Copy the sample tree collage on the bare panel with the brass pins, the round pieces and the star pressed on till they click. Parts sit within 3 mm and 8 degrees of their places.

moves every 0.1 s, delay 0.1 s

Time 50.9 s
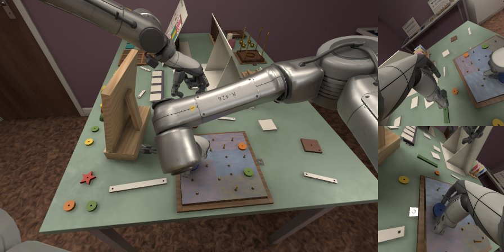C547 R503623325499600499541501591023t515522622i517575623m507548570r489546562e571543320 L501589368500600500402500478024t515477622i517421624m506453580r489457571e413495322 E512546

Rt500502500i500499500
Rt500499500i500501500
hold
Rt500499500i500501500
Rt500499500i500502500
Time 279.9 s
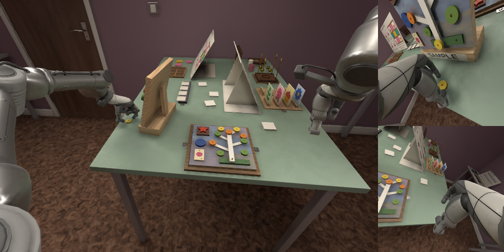C538 R581572342500600500554500584024t515523622i517579624m506547580r489543571e620491257 L426631428500600500420500440022t515476622i517423623m507453580r489456571e396545335 E523537

L500504498
L500502499
hold
hold
Lt500498500i500500501
Lt501495500i500504501
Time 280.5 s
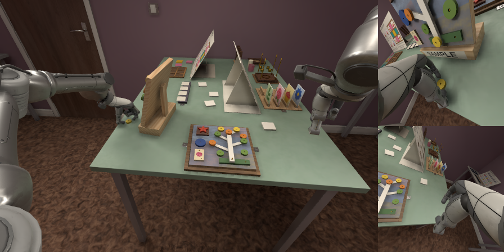C538 R581572342500600500554500584024t515523622i517579624m506547580r489543571e620491257 L426632428500600500420500440022t515476622i517423623m507453580r489456571e396546336 E523537

hold
L500501498t501495500i500504501
Lt501496500i501504500
Lt501496500i501505500
Lt501496500
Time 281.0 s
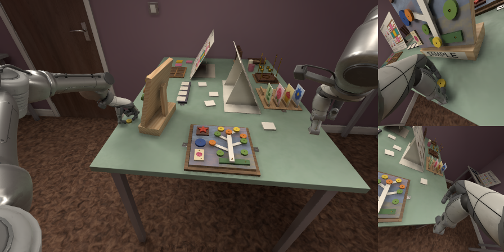C538 R581572342500600500554500584024t515523622i517579624m506547580r489543571e620491257 L426632428500600500420500440012t516469622i518428623m507453580r489456571e396546336 E523537

Lt501496500i500504500
Lt500499500i500501500
Lt500496499i500504499m500500497r500500497
hold
Lt500495499i500505499m500500496r500500497
Lt500496499i501505499m500500497r500500497
Lt500496499m500500497r500500497
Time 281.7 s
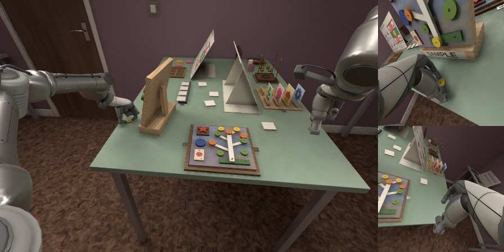C538 R581572342500600500554500584024t515523622i517579624m506547580r489543571e620491257 L426632428500600500420500440010t517467622i518428623m507453576r489456567e396546336 E523537

Lt500496499m500500497r500500497
L500500498t500496499m500500497r500499497
L499493497
L498485494t500496499m500500497r500499498
L496475486500499500500
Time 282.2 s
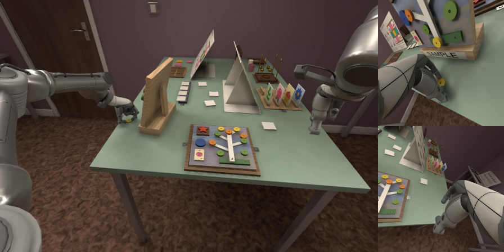C538 R581572342500600500554500584024t515523622i517579624m506547580r489543571e620491257 L426630427500600500420500440010t517467622i518429623m507453572r489455563e395544334 E523537

L493470475
L489471463500498500500e473471471
L488476453500497500500
L492481447500497500500
L499485446499496500500
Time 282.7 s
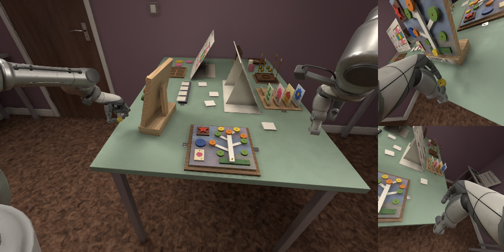C538 R581572342500600500554500584024t515523622i517579624m506547580r489543571e620491257 L421618408499600501423500436010t517467622i518429623m507453570r489455562e379530317 E523537

L513488449499495500500
L527491454499495500500
L541493463500495499500
L550495473500495499500
L555498480500496499500
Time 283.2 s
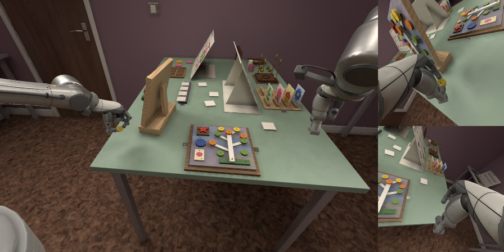C538 R581572343500600500554500584024t515523622i517579624m506547580r489543571e620491258 L436613388499600500429500430010t517467622i518429623m507453570r489455562e371527304 E523537

L556499484500497499500
L555500486e516502525
L555500487
L556500487
L556501487
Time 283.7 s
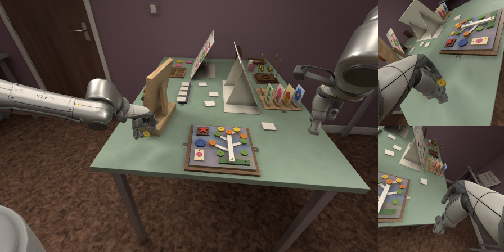C538 R581573342500600500554500584024t515523622i517579624m506547580r489543571e620491258 L465614380499600500431500428010t517467622i518429623m507453570r489455562e379529316 E523537

L555502487
L555502487
L555501487500501500500e534507533
L555501486500502500500e537506532
L555501485500502500500e540508531
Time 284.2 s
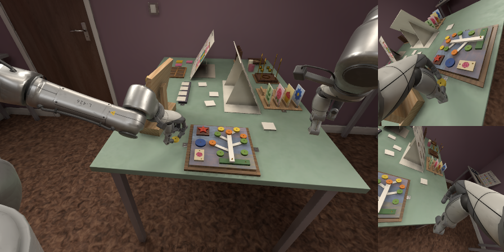C538 R581572342501600500554500584024t515523622i517579624m506547580r489543571e620491257 L493615374499600500430499429010t517467622i518429623m507453570r489455562e395533333 E523537

L555501483500502500500e541509529
L554501482500502499500e543508526
L554500482501503499500
L553500481501503500500
L551501480500503500500
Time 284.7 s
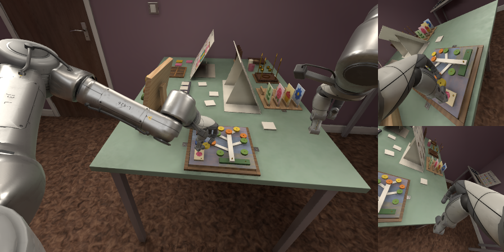C538 R581572342500600500554500584024t515523622i517579624m506547580r489543571e620491257 L524616365499600500427499432010t517467622i518429623m507453570r489455562e418537346 E523537

L545502481500503500500
L536502484
L525502488500502499500e526503506
L516503492500503499500e515503504
L507502496
